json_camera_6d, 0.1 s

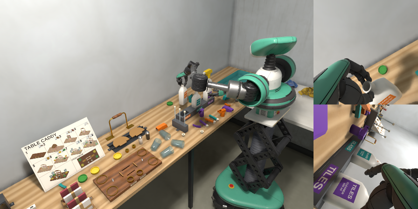R 494 -106 1942, -63 -13 77, -75 37 -55, 96, tips 15 -9 124, 24 101 126, 6 103 125, -10 40 66, -21 39 59. L 214 -167 1848, 7 85 53, 76 30 -57, 19, tips 16 -27 124, 25 -61 125, 6 -61 126, -10 -41 60, -21 -40 54. Base. Camera 1100, -7 -85 -52
{"right": {"position": [0.494, -0.106, 1.942], "rotation": [0.209, 0.920, 0.332, -0.751, 0.368, -0.549], "gripper": 0.096, "thumb": [0.015, -0.009, 0.124], "index": [0.024, 0.101, 0.126], "middle": [0.006, 0.103, 0.125], "ring": [-0.010, 0.040, 0.066], "little": [-0.021, 0.039, 0.059]}, "left": {"position": [0.214, -0.167, 1.848], "rotation": [0.641, -0.442, 0.627, 0.764, 0.298, -0.572], "gripper": 0.019, "thumb": [0.016, -0.027, 0.124], "index": [0.025, -0.061, 0.125], "middle": [0.006, -0.061, 0.126], "ring": [-0.010, -0.041, 0.060], "little": [-0.021, -0.040, 0.054]}, "base": [0.000, 0.000, 0.000]}

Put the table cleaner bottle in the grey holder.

{"right": {"position": [0.494, -0.106, 1.943], "rotation": [0.209, 0.920, 0.332, -0.751, 0.368, -0.548], "gripper": 0.096, "thumb": [0.015, -0.010, 0.124], "index": [0.024, 0.102, 0.126], "middle": [0.006, 0.104, 0.125], "ring": [-0.010, 0.040, 0.066], "little": [-0.021, 0.039, 0.059]}, "left": {"position": [0.212, -0.146, 1.791], "rotation": [0.687, -0.425, 0.590, 0.723, 0.317, -0.613], "gripper": 0.004, "thumb": [0.017, -0.047, 0.118], "index": [0.023, -0.050, 0.122], "middle": [0.006, -0.050, 0.121], "ring": [-0.010, -0.042, 0.057], "little": [-0.021, -0.040, 0.052]}, "base": [0.000, 0.000, 0.000]}
